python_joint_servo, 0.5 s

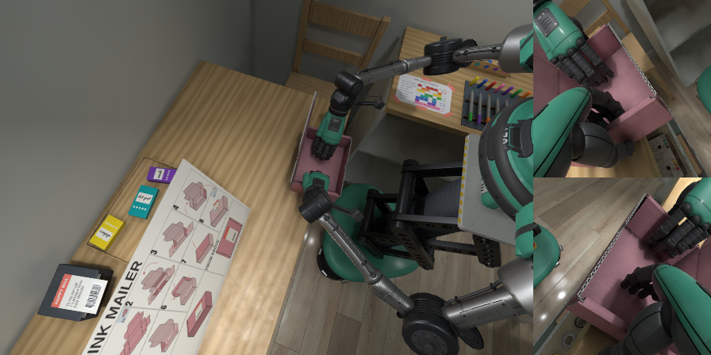R joints 38 33 -51 98 67 -76 -50, 410 -66 825, 3 -15 -99, -8 98 -16, 87, tips 15 -4 124, 21 97 125, 4 98 125, -12 98 121, -27 98 106. L joints 18 35 -27 103 69 -79 -58, 400 127 828, 0 0 -100, -6 100 0, 31, tips 15 -37 125, 21 -83 125, 4 -84 125, -12 -81 122, -28 -90 109. Torso joints 304. Base. Camera 472 417 1570, 11 -36 -93, -93 -36 2
right.servo_j([0.659, 0.574, -0.891, 1.711, 1.164, -1.334, -0.868])
right.gripper.move(0.087)
right.move_thumb(0.015, -0.004, 0.124)
right.move_index(0.021, 0.097, 0.125)
right.move_middle(0.004, 0.098, 0.125)
right.move_ring(-0.012, 0.098, 0.121)
right.move_little(-0.027, 0.098, 0.106)
left.servo_j([0.320, 0.612, -0.463, 1.801, 1.207, -1.374, -1.004])
left.gripper.move(0.031)
left.move_thumb(0.015, -0.037, 0.125)
left.move_index(0.021, -0.083, 0.125)
left.move_middle(0.004, -0.084, 0.125)
left.move_ring(-0.012, -0.081, 0.122)
left.move_little(-0.028, -0.090, 0.109)
torso.move(0.304)
base.move(0.000, 0.000, 0.000)

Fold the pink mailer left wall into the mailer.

right.servo_j([0.667, 0.556, -0.917, 1.681, 1.132, -1.346, -0.853])
right.gripper.move(0.095)
right.move_thumb(0.015, -0.005, 0.124)
right.move_index(0.021, 0.098, 0.125)
right.move_middle(0.000, 0.114, 0.125)
right.move_ring(-0.013, 0.098, 0.122)
left.servo_j([0.327, 0.608, -0.466, 1.791, 1.206, -1.377, -1.006])
left.gripper.move(0.000)
left.move_thumb(0.021, -0.076, 0.101)
left.move_index(0.020, -0.058, 0.121)
left.move_middle(0.004, -0.071, 0.123)
left.move_ring(-0.012, -0.074, 0.121)
left.move_little(-0.028, -0.088, 0.110)
